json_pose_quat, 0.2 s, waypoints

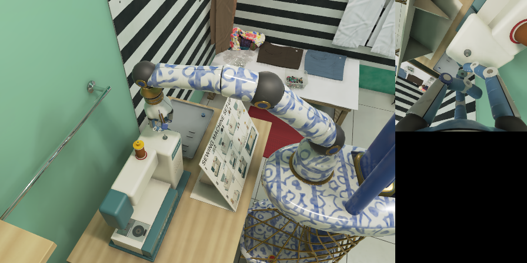R 596 -2 324, -10 -13 -99, 99 -7 -9, 24, tips 0 28 102, 10 7 146, -18 8 149. Base. Camera 391 650 1102, 9 -63 -77, -99 -13 -1
{"arm": {"position": [0.596, -0.002, 0.324], "rotation": [0.014, 0.727, 0.682, -0.082], "gripper": 0.024, "thumb": [0.000, 0.028, 0.102], "index": [0.010, 0.007, 0.146], "middle": [-0.018, 0.008, 0.149]}, "base": [0.000, 0.000, 0.000]}

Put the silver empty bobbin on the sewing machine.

{"arm": {"position": [0.600, 0.012, 0.318], "rotation": [0.005, 0.724, 0.684, -0.090], "gripper": 0.010, "thumb": [0.000, 0.028, 0.103], "index": [0.006, 0.007, 0.144], "middle": [-0.014, 0.008, 0.147]}}
